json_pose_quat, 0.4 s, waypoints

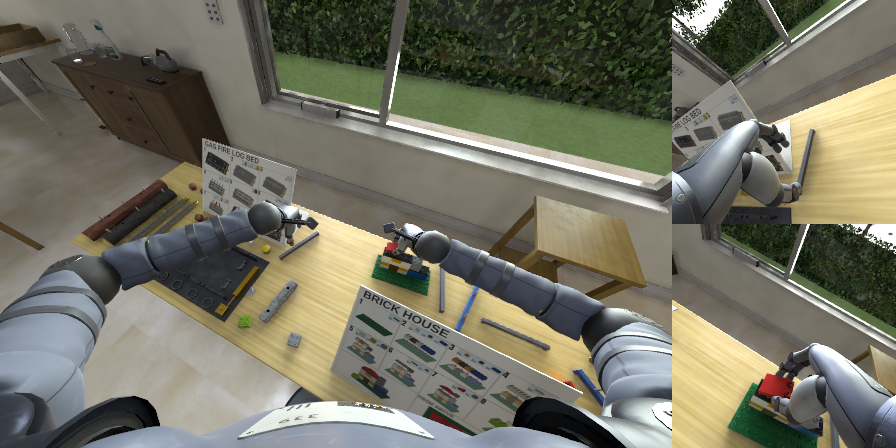R 535 -192 133, 9 24 -97, 94 -34 0, 25, tips 14 27 124, 24 67 125, 6 67 125, -10 42 56, -22 42 51. L 563 132 168, 0 0 -100, -99 11 0, 54, tips 15 -12 124, 24 -81 126, 6 -81 125, -10 -40 66, -21 -39 60. Base. Head 0 52. Camera 126 0 766, 62 0 -78, 0 -100 0
{"right": {"position": [0.535, -0.192, 0.133], "rotation": [0.076, -0.811, -0.570, -0.106], "gripper": 0.025, "thumb": [0.014, 0.027, 0.124], "index": [0.024, 0.067, 0.125], "middle": [0.006, 0.067, 0.125], "ring": [-0.010, 0.042, 0.056], "little": [-0.022, 0.042, 0.051]}, "left": {"position": [0.563, 0.132, 0.168], "rotation": [0.000, -0.667, 0.745, -0.002], "gripper": 0.054, "thumb": [0.015, -0.012, 0.124], "index": [0.024, -0.081, 0.126], "middle": [0.006, -0.081, 0.125], "ring": [-0.010, -0.040, 0.066], "little": [-0.021, -0.039, 0.060]}, "base": [0.000, 0.000, 0.000], "head": [0.001, 0.900]}

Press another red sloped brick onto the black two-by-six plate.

{"right": {"position": [0.540, -0.191, 0.124], "rotation": [0.074, -0.818, -0.560, -0.107], "gripper": 0.010, "thumb": [0.020, 0.070, 0.102], "index": [0.021, 0.042, 0.116], "middle": [0.005, 0.046, 0.115], "ring": [-0.011, 0.042, 0.056]}, "left": {"index": [0.024, -0.082, 0.126], "ring": [-0.010, -0.041, 0.065], "little": [-0.021, -0.040, 0.060]}}
